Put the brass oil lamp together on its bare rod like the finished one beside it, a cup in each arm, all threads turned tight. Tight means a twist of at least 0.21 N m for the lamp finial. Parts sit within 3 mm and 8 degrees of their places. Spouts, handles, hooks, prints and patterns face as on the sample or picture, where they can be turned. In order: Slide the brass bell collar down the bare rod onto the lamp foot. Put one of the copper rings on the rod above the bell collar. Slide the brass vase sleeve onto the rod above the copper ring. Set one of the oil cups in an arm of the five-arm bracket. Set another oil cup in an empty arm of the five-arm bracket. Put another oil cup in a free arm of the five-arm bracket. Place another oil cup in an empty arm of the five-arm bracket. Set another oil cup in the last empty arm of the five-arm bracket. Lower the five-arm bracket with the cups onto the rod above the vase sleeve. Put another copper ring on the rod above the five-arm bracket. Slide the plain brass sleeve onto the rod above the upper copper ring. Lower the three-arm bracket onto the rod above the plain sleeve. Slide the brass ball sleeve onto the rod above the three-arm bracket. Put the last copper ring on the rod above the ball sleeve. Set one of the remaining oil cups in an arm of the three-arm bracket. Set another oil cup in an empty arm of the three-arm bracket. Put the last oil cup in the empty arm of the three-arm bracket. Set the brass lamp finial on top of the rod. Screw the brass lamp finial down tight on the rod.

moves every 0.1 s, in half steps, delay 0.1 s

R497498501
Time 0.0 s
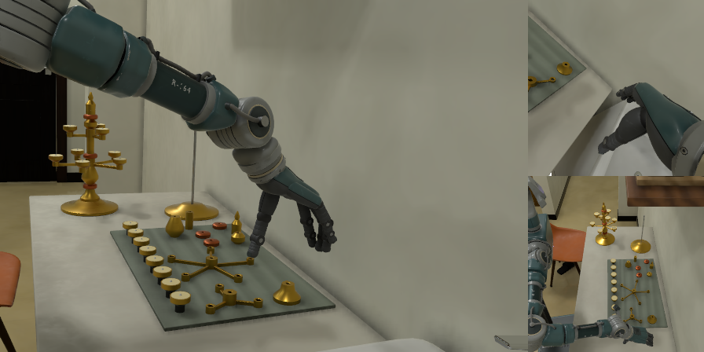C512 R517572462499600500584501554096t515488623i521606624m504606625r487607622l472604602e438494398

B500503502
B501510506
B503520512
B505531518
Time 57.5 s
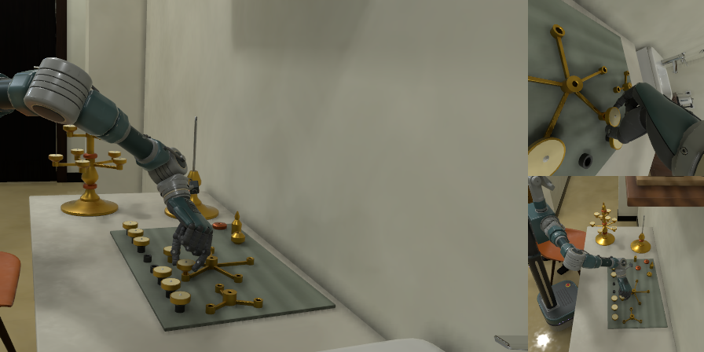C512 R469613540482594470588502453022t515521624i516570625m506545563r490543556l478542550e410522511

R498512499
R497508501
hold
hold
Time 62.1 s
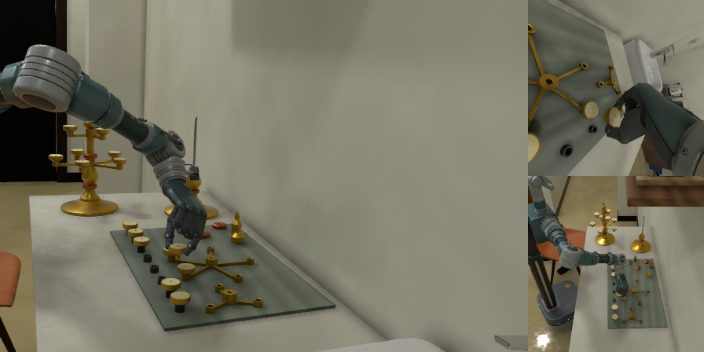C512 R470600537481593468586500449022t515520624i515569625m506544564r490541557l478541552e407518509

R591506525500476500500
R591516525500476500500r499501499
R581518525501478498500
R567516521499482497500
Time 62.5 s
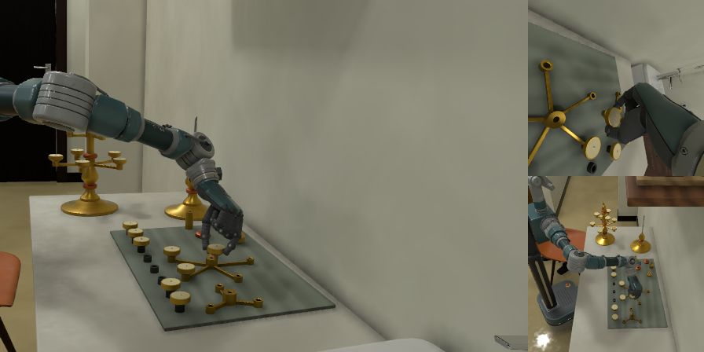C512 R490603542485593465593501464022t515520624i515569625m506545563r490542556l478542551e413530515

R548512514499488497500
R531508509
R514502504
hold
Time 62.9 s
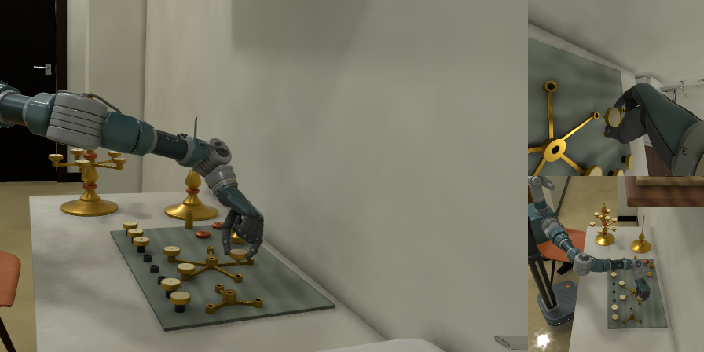C512 R498605544488592464595501469022t515520624i515569625m506545563r490543556l478542551e416536519

hold
hold
R498510499501500498500
R498520499503500499500
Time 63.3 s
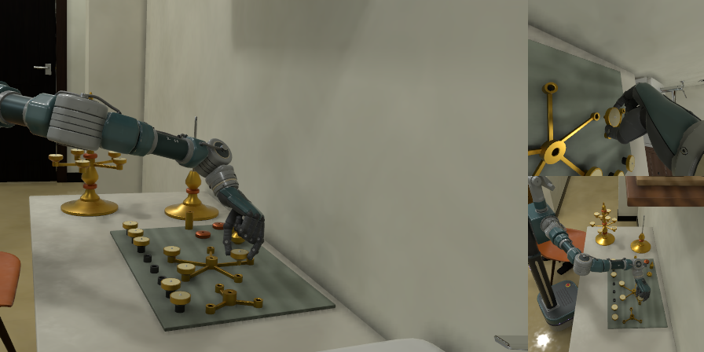C512 R498606544489593464595500469022t515520624i515569625m506545563r490543556l478542551e416536519

R498526499
R498526499
R498524499
R496518498
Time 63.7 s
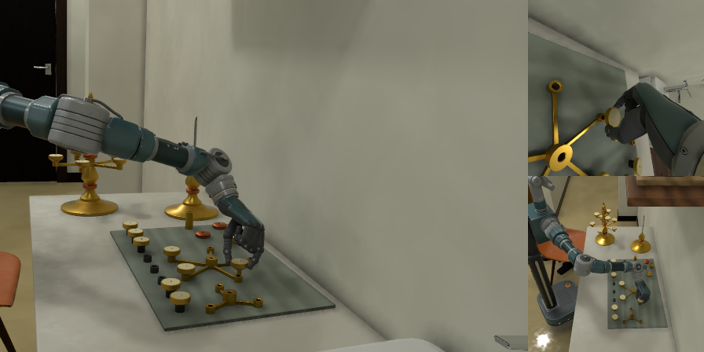C512 R498611544488593465595500470022t515520624i515569625m506545563r490543556l478542551e417538519

R496514498
R498512499
R497506501
hold
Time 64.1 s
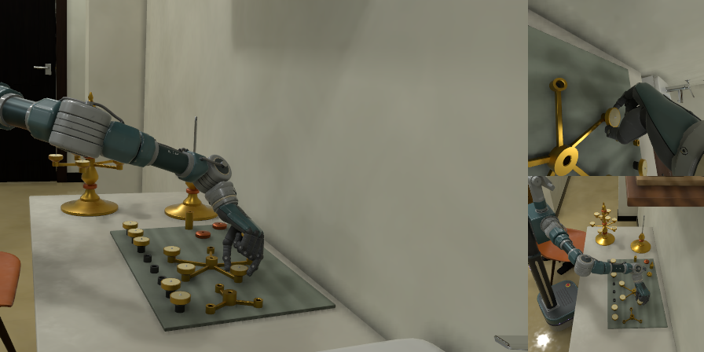C512 R498614544488593465595500469022t515520624i515569625m506545563r490543556l478542551e417540520

hold
Rt501511498i501489497
Rt500504499i500496499
R498498499t500499500i500501500
R498494499t500499500
R496484498t500498500i500502500
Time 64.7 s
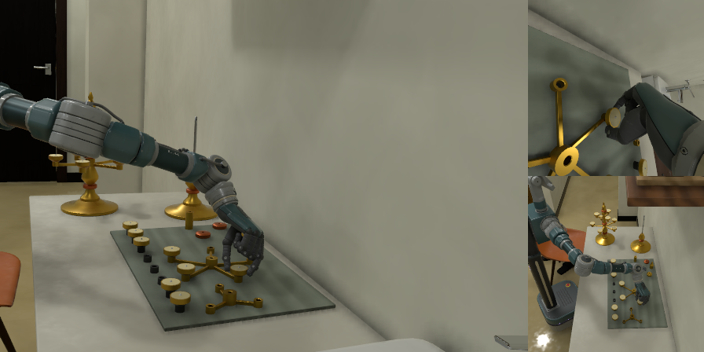C512 R498614544488593465595500469025t515518624i515570625m506545563r490543556l478542551e417540520

R494472498t500498500i500502500
R488458493500506500500t500495500i500507500m500500502r500499501l500499501
R480448485500512500500t500490500i500513500m500499505r501497503l500500503
R464444472500520500500i500512500m500500506r500498506l500499503
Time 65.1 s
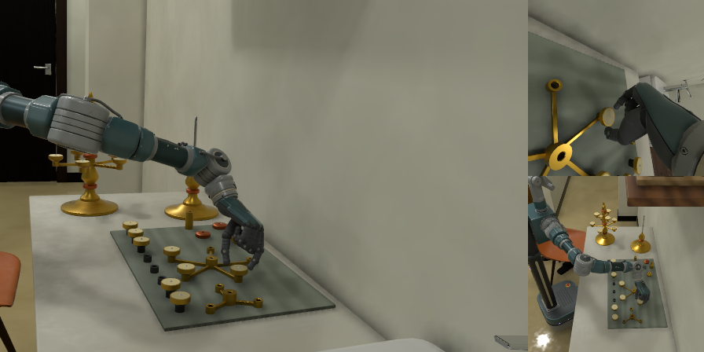C512 R497608543487593465594500467031t515514624i515575625m506545564r490542556l478542551e416535518

R448450459500528500500t500496500m500500506r500499504l501498506
R435466449500532500500m500500506r500500503l501499503
R426484443500532500500m500499505r500501504l500500503
R421502439499534502500l500500502
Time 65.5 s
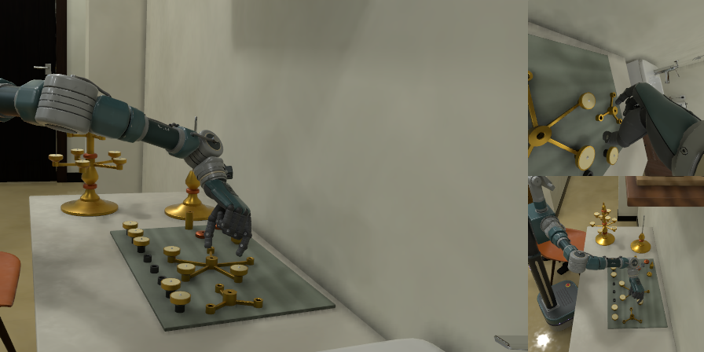C512 R487600535482593468587500451042t515508624i515585625m506544571r490540561l478540556e412526513

R423514440499534502500r500501503e474460478
R432520445499530502500r500500502e479474483
R443520455499524502500l501499501
R457516467500514500500
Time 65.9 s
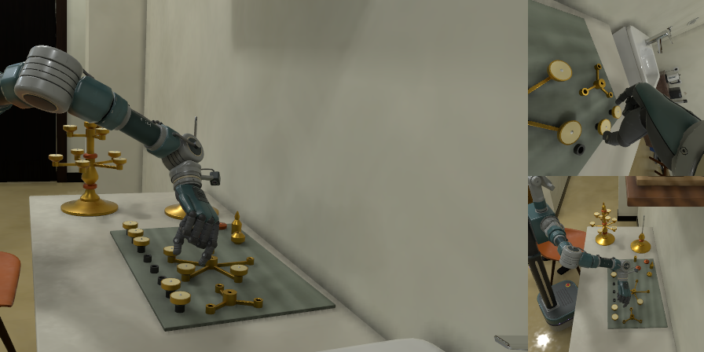C512 R469602522474593473571500430041t515509624i515585625m506543574r490541565l478540558e405515507

R472510480500506500500
R484504491
hold
hold
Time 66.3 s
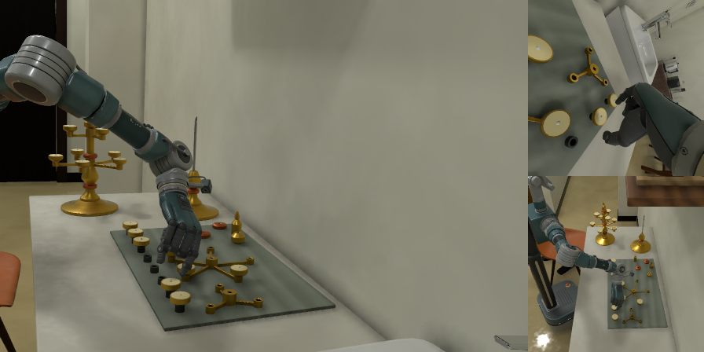C512 R464604518473593475568500427041t515509624i515585625m506543574r490541566l479539559e404513507

hold
R499508502t500506500i500495500
R498518504
R498530504i500495500
R498538504t500504500i500495500
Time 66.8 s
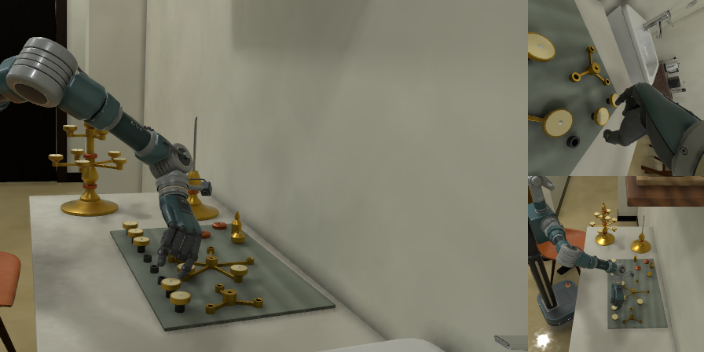C512 R464607518472593475568500427034t515513624i515581625m506543574r490541566l479539559e405515508

R498534504i500495500
R497522501t500503500i500495500
R497510501t500503500i500495500
Rt500504500i500495500
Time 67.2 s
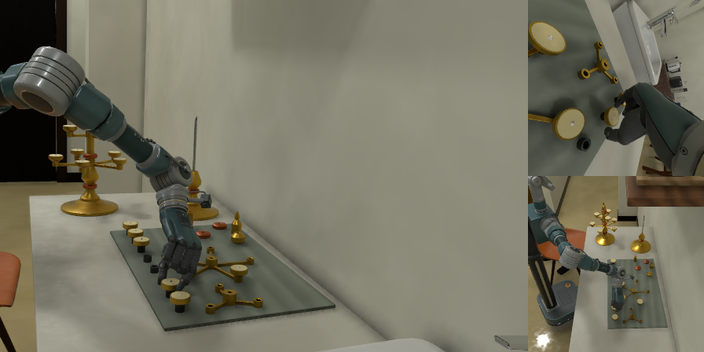C512 R465614519472593475568500427028t515517624i515575625m506543574r490541566l479539559e407518509

Ri500495500
Rt500504500i500499500
hold
Rt500501500i500496499
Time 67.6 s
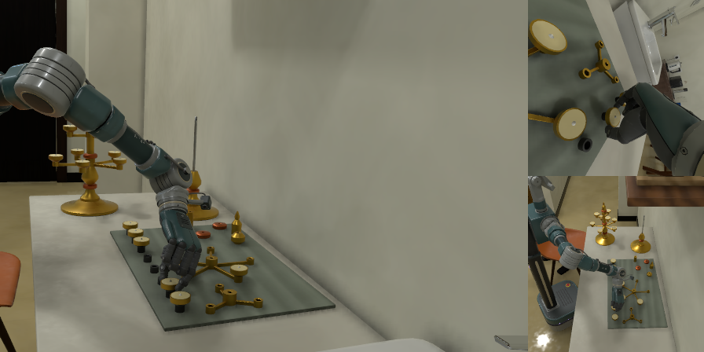C512 R465614519473593475568500427023t515520624i515572626m506543574r490541566l479539559e407518509

Rt501505499i501490498m500500499r500500499l500500499
Rt501511498i501485497m500500497r500500497l500500497
Rt501514498i502485497l501500497
Rt501514497m500500497r500500497
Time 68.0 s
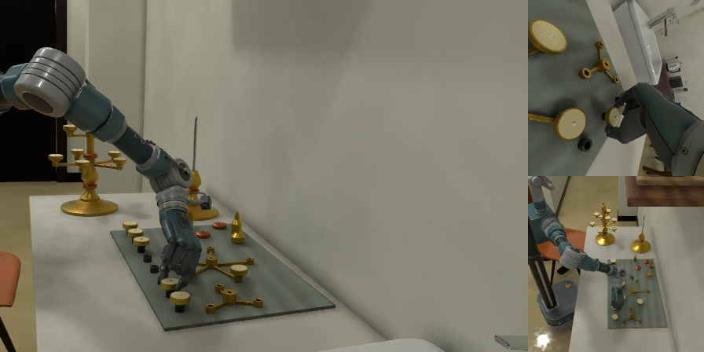C512 R465614519473593475568500427021t515521624i515570625m506543572r490540564l479539557e407518509

Ri502486497m500500497r500500497l501501498
R497488501m500500497l500500498
R497474501m500500497r500500497l500500498
R503458508m500500497l500500498
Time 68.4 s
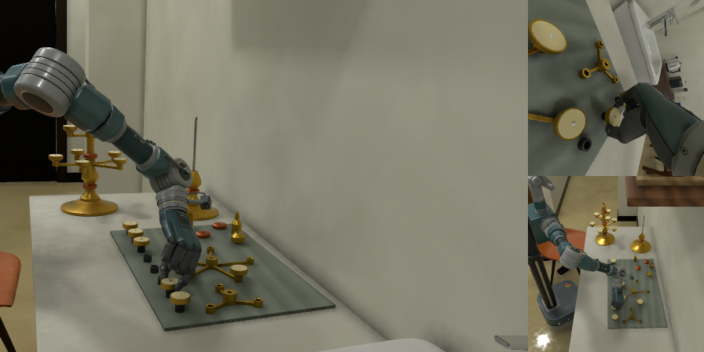C512 R465612519472593474568500427021t515521624i515570625m506543568r490540561l479539555e406516508

R513450521m500500497r500501497l500501498
R527452539500496500500
R541458558500490500500m500500497r500501498l500501498
R550472573500486500500
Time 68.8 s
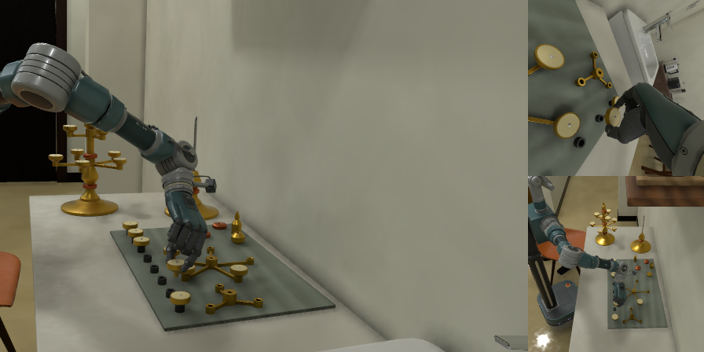C512 R469603525473593474570500428021t515521624i515570625m507543565r490541558l479540552e408518509

R553486581500482500500
R555498581500480500500m500502499r499501499l500501499
R555502581500480500500
R553506581500482500500
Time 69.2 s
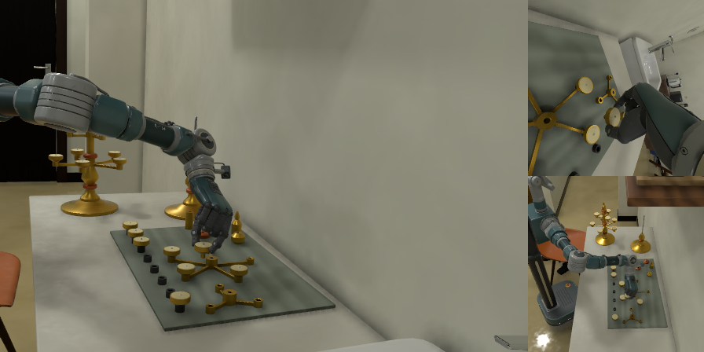C512 R482600542476593471579501438022t515521624i515570625m507545563r490542557l478541551e415534517

R553510581501482498500
R554512579499480497500e526568572
R552512578499482497500e525554580
R548510572501488498500
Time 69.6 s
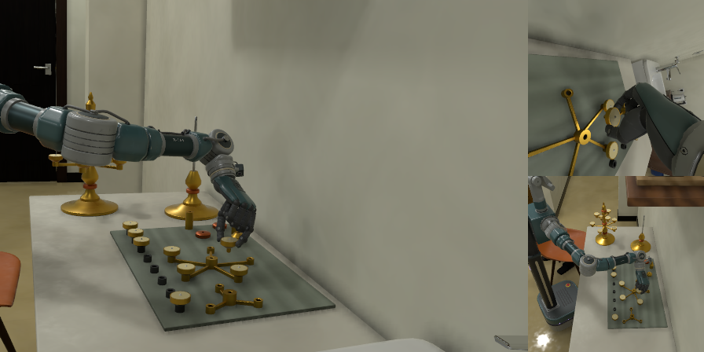C512 R493602557480593468586501448022t515521624i515570625m507545563r490542556l478542551e420546528

R542508561501494498500
R530506543
R519502527
R508500512
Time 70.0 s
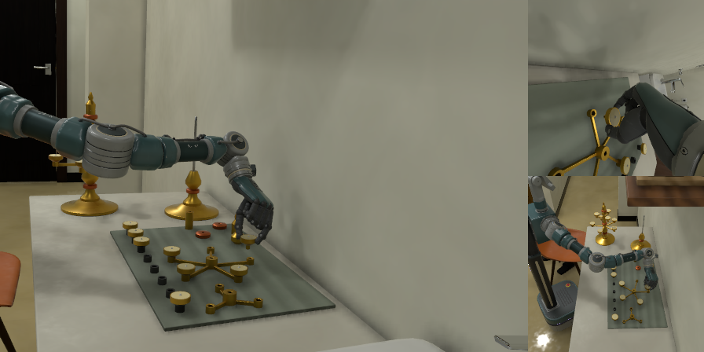C512 R503605571481593467588501453022t515521624i515570625m507545563r490542556l478542551e424554547

hold
R496498498
hold
hold
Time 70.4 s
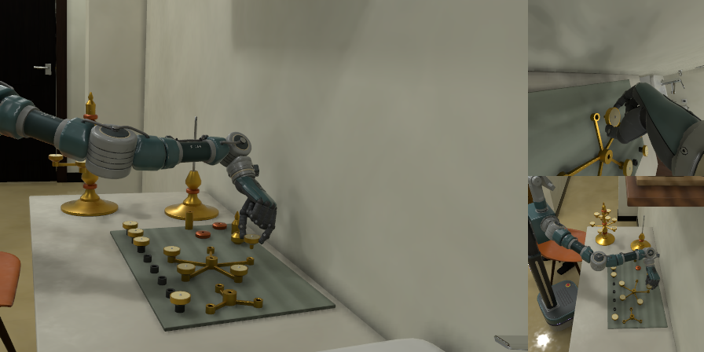C512 R504605572482593467588500453022t515521624i515570625m507545563r490542556l478542551e424554547

hold
R496498498
R494498498
hold
R496496498
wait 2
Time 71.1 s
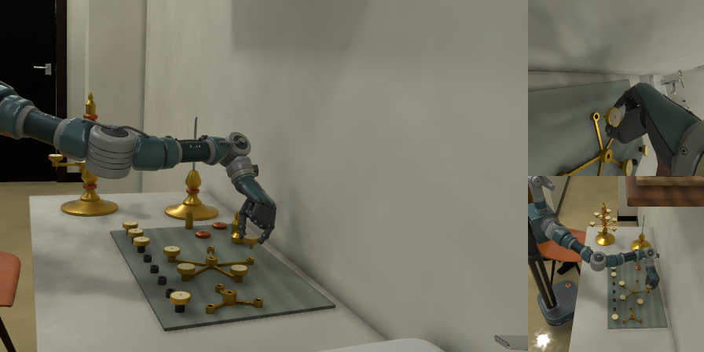C512 R504605572482593467588500453022t515521624i515570625m507545563r490542556l478542551e424554547

R497508501
R497518501
R497526503
R497526503
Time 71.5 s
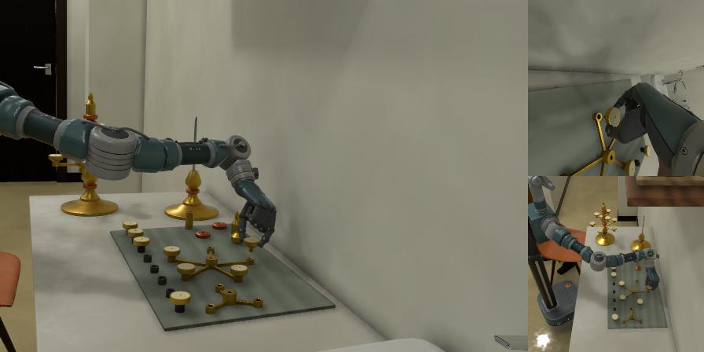C512 R504609572482593467588501453022t515521624i515570625m507545563r490542556l478542551e424556548

R497522501
R496516498
R496514498
R498512499
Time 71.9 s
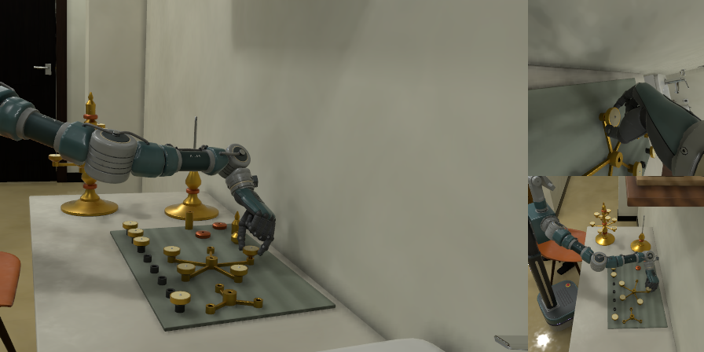C512 R504613573482593467588500453022t515521624i515570625m507545563r490542556l478542551e424557549

R497506501
hold
hold
hold
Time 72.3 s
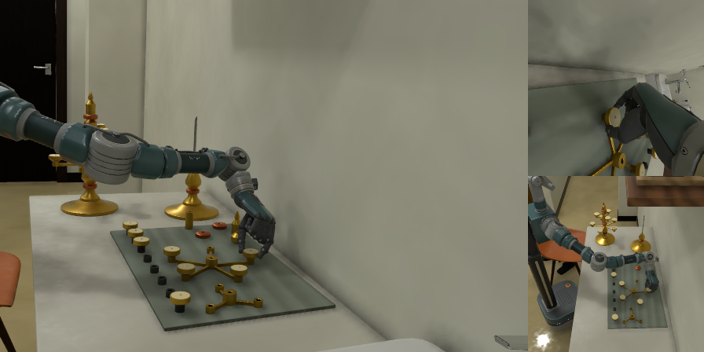C512 R504614573482593467588500453022t515521624i515570625m507545563r490542556l478542551e424558549

Rt501507499i501493499
R496496498t501500500i500499500
Rt500499500i500501500
R496494498t500498500i500501500
R496484500t500498500i500502500
R494472500t500498500i500503500
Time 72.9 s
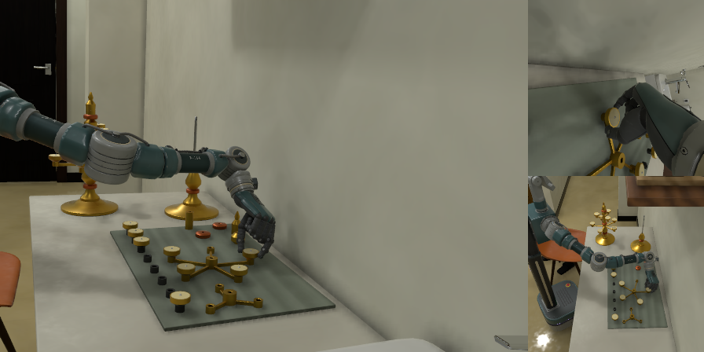C512 R504613573482593467588500453026t515518624i515572626m507545563r490542556l478542551e424557549

R482460501t500492500i500509500m500499504r500500503l500499503
R467452501501500498500t500490500i500512500m500498507r500499504
R442452504506500496500t500492500m500498507r501497505l501498506
R419458503511500494500m500499507r500499505l501499503
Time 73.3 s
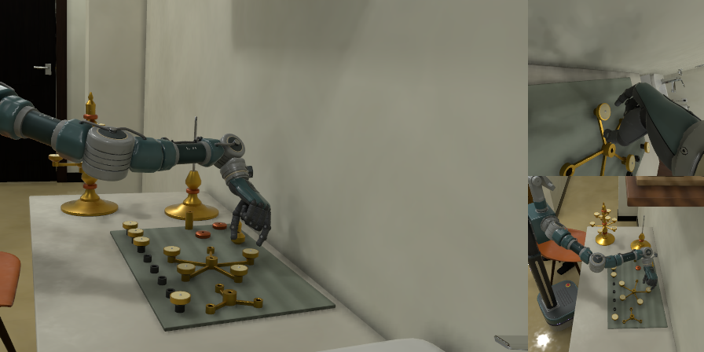C512 R497604574484594469589500454040t515509624i515584626m507543569r490541560l478540554e423553541

R405470504516500494500r500500504
R397482507518500492500r500501503l500500502
R397494509518500492500m500501502r500500502
R395500508518500492500r500500502
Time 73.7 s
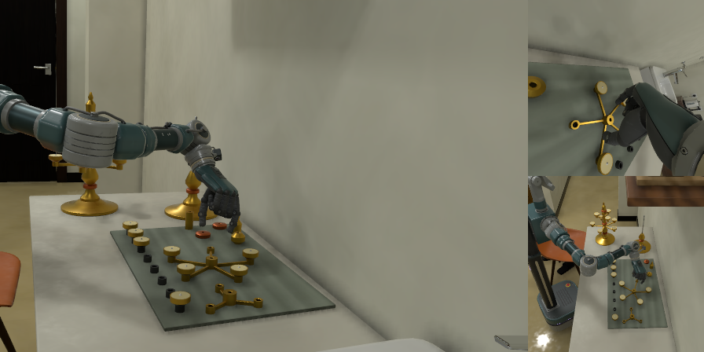C512 R476600575491598480589499454042t515508624i515585626m507543573r490541565l478540558e418542523

R395506508518500492500l500500502
R395510508518500492500
R396512506520500493500
R397512507518500494500
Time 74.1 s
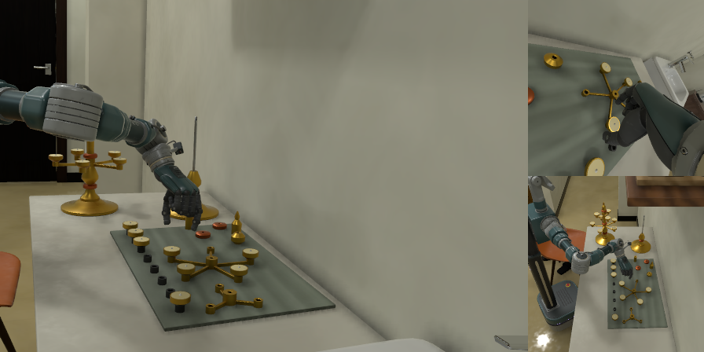C512 R455602578498600493589499454042t515508624i515585626m507544574r490540566l478540559e414529515

R406510506512500496500e488480486
R421508508507500499500
R443504507504500500500
R462504503
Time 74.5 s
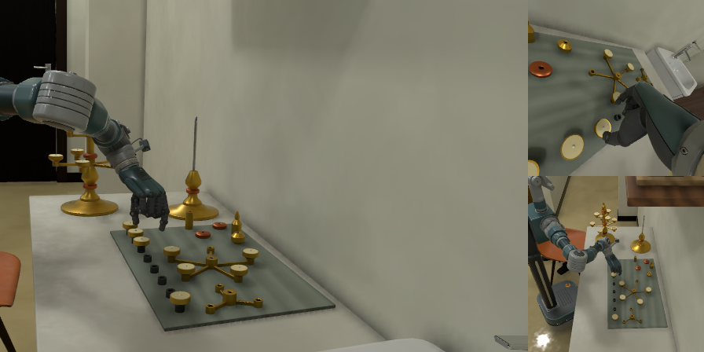C512 R438604579501600500589500454042t515508624i515585626m507544574r490540566l478540559e412526513

R480502502
hold
hold
hold
hold
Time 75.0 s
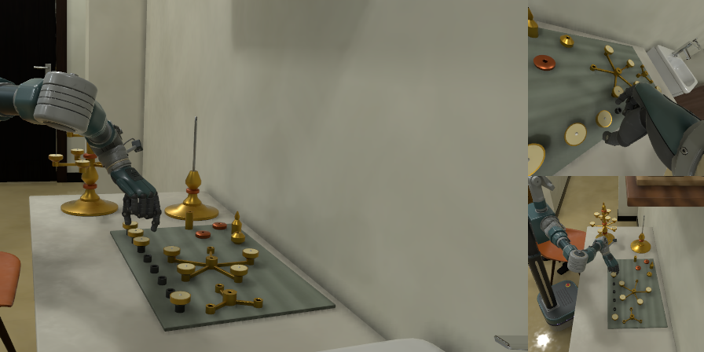C512 R436604580500600500589500454042t515508624i515585626m507544574r490540566l478540559e413527514

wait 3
R499508502t500505500i500496500
R499520502
R500534500t500505500i500496500
R500540500t500504500i500496500
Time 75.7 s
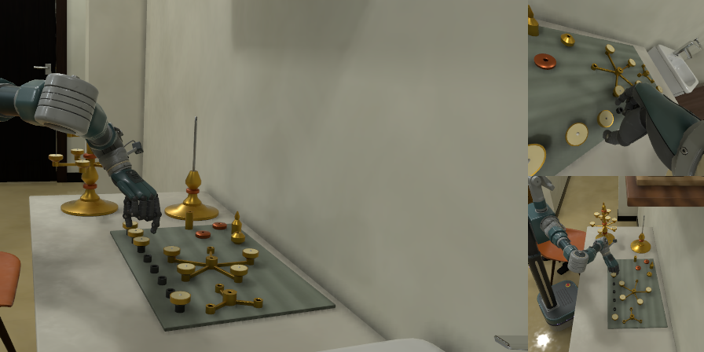C512 R436607580500600500589500454036t515512624i515582626m507544574r490540566l478540559e413529515

R497536501t500504500i500495500
R497526501i500495500
R498512499t500504500i500494500
Rt500504500i500494500
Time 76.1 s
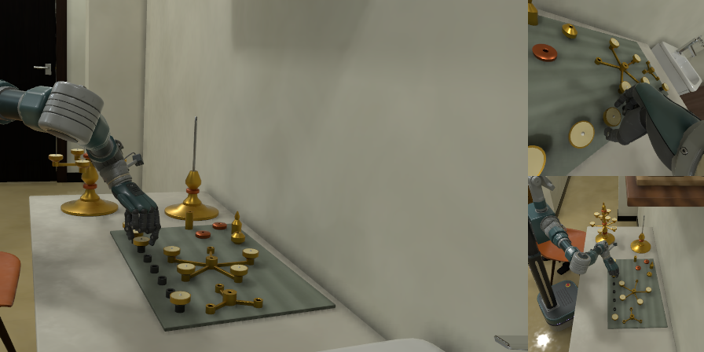C512 R436614580500600500589500454029t515516624i515576626m507544574r490540566l478540559e415532516

Rt500504500i500494500
Rt500504500i500494500
Rt500500501i500498499
Rt501505499i501494498m500500499
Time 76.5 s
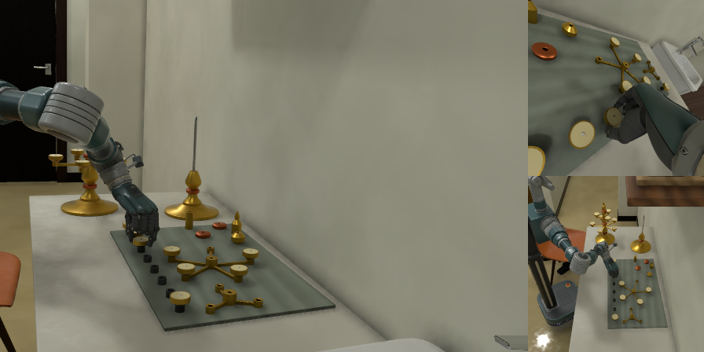C512 R436614580500600500589500454024t515519624i515571626m507544574r490540566l478540559e414532516

Rt501510498i501489497m500500497r500500497l501500498
Rt501515497i501486497
Rm500500497r500500497l501501497
Rt501515497i502486497m500500497r500500497
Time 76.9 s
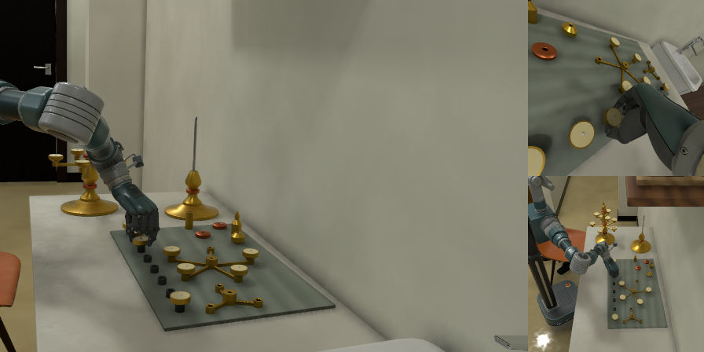C512 R436614580500600500589500454022t515520624i515569625m507544572r490540563l479540558e414532516

Rm500500497l501500498
R496488500m500500497r500500497l500500498
R498474499
R506462500m500500497r500501497l500500498
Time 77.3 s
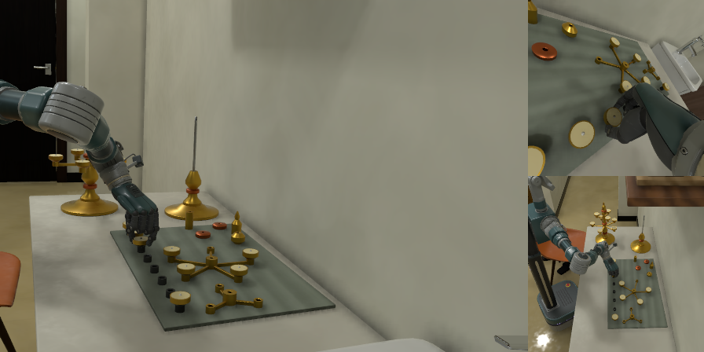C512 R436613580500600500589500454022t515520624i515570625m507544568r490540560l479540555e414531515

R516456502
R538458503500496500500m500500497r500501497l500501498
R560464506500490500500
R579476507500488500500m500501498r500501498l500501498
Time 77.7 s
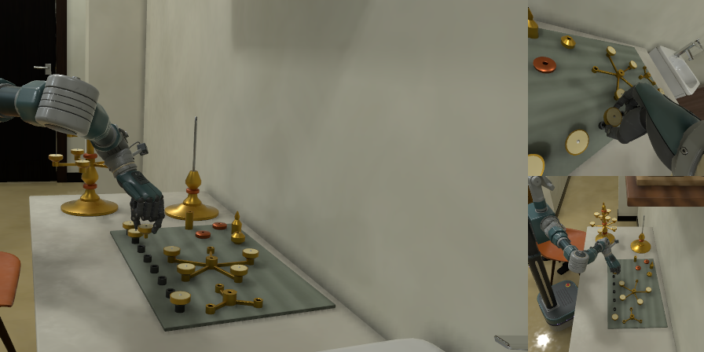C512 R443604580500600500590500456022t515520624i515570625m507544565r490541557l478541553e413527514

R590492507500488500500
R595506507501488498500
R593512506501488498500
R582514506501488498500
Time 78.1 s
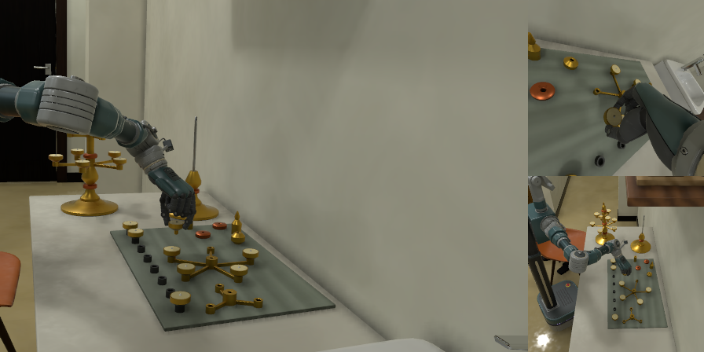C512 R463603582499600500593501465022t515520624i515570625m507545563r490542556l478542551e414530515

R569514505501492498500
R549512503499496497500
R530508502
R513502501
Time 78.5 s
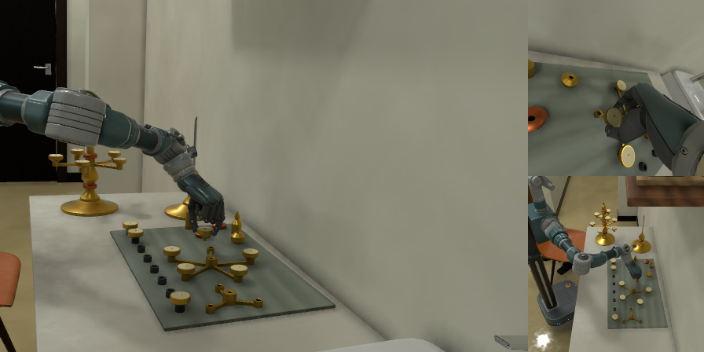C512 R476607583500600500595500469022t515520624i515570625m507545563r490542556l478542551e416536518

hold
R498498499
hold
R497500501
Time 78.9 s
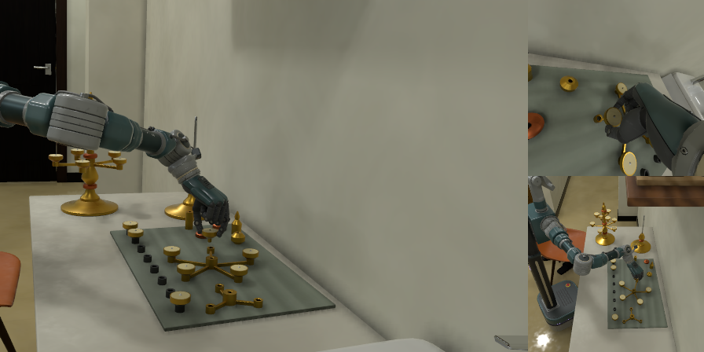C512 R478607583500600500595500469022t515520624i515570625m507545563r490542556l478542551e416536519

R499506508
R501512513
R503516514
R502518512
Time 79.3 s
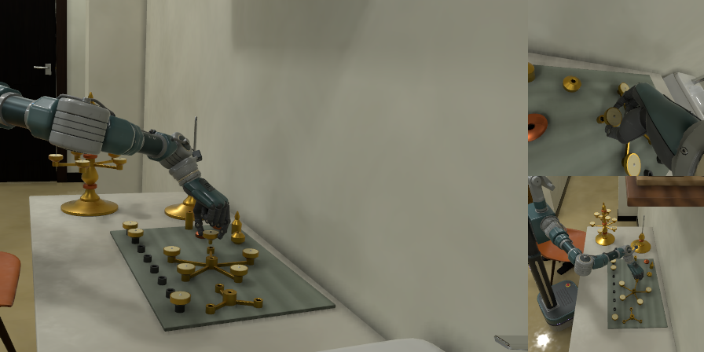C512 R479609585500600500595500469022t515520624i515570625m507545563r490542556l478542551e417540521

R500518506
R497516501
R496514498
R498514499
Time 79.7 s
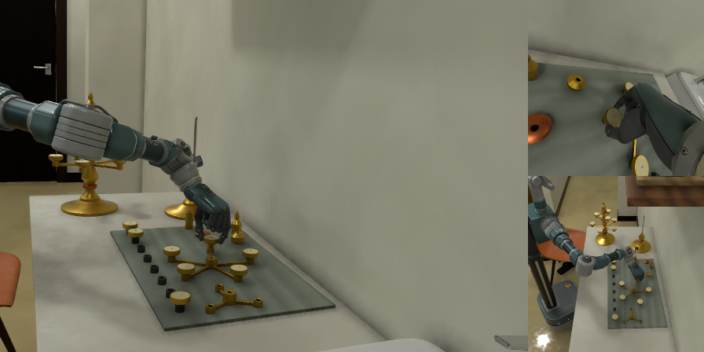C512 R479613586500600500595500469022t515520624i515569625m507545563r490542556l478542551e418542522

R498508499
hold
hold
hold
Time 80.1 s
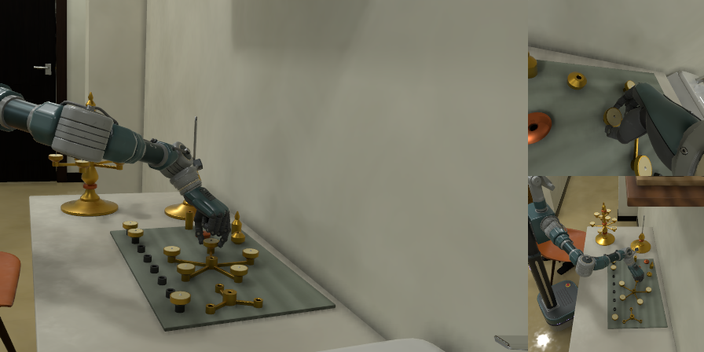C512 R479614586500600500595500469022t515520624i515569625m507545563r490542556l478542551e418542522

Rt500507499i501493499
R497496501t500501500i500500501
Rt500499500i500501500
R498494499t500498500i500501500
R498484499t500498500i500501499
